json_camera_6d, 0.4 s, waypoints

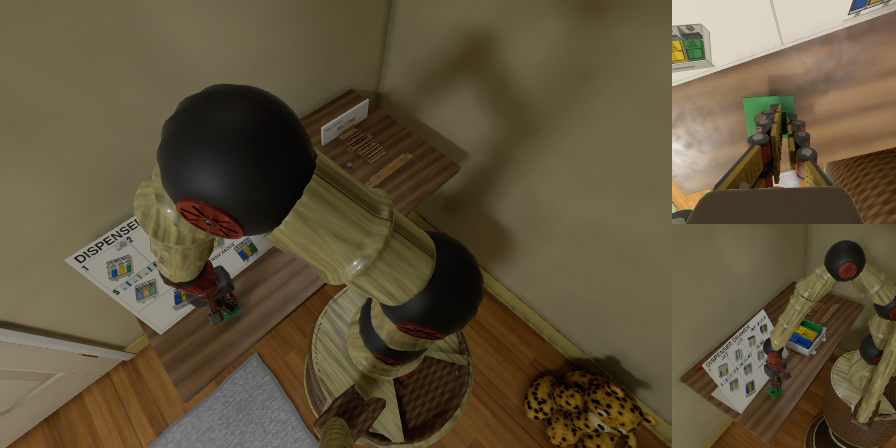R -282 213 803, 1 49 87, 88 -42 23, 5. Base. Camera 860, 0 -49 -87
{"arm": {"position": [-0.282, 0.213, 0.803], "rotation": [-0.482, -0.763, 0.432, 0.876, -0.422, 0.232], "gripper": 0.005}, "base": [0.000, 0.000, 0.000]}

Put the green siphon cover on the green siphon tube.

{"arm": {"position": [-0.206, 0.094, 0.801], "rotation": [-0.122, -0.852, 0.510, 0.993, -0.105, 0.062], "gripper": 0.000}, "base": [0.000, 0.000, 0.000]}
